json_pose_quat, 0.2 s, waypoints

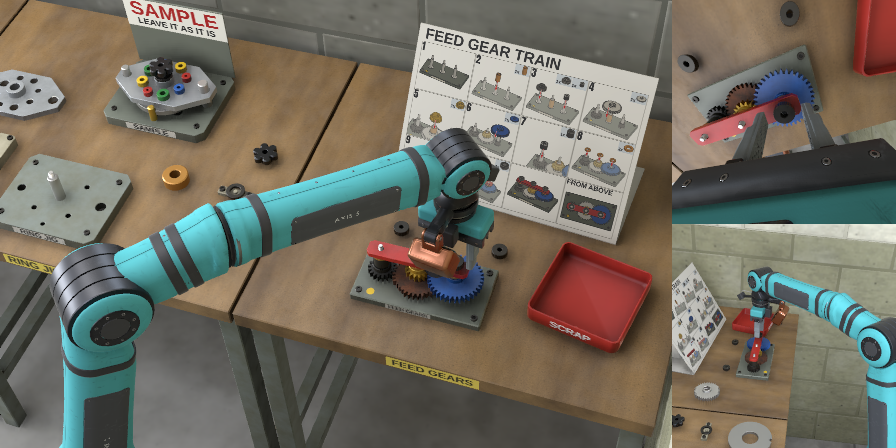R 560 -475 109, 0 0 -100, -13 -99 0, 44. Camera -524 -809 1565, 57 29 -77, 36 -93 -8
{"arm": {"position": [0.560, -0.475, 0.109], "rotation": [0.001, -0.998, 0.065, -0.002], "gripper": 0.044}}

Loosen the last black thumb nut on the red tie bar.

{"arm": {"position": [0.559, -0.475, 0.095], "rotation": [0.001, -0.962, 0.271, 0.000]}}
